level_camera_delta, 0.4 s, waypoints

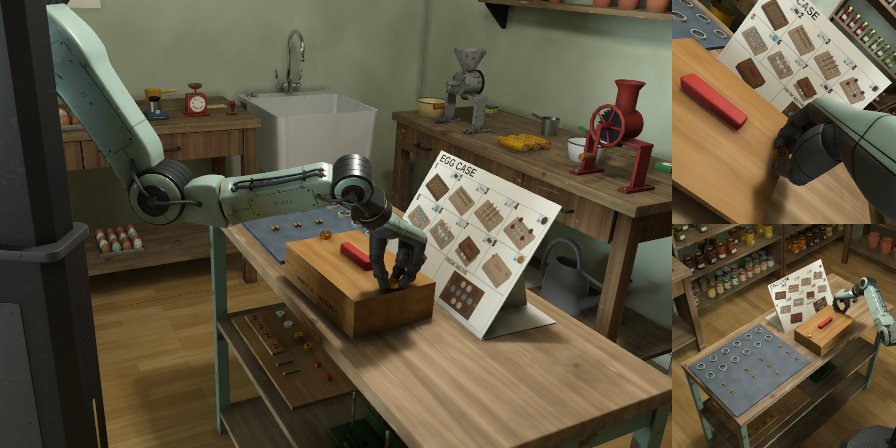R 131 569 1149, 0 100 0, 83 0 56, 17, tips 19 38 148, 31 73 149, 8 75 150, -13 51 68. Base. Camera 674, 1 37 93, 100 -4 0

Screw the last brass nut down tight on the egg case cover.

R501499500499559500485t504534485i497484494m499481491r500500500 B500500500
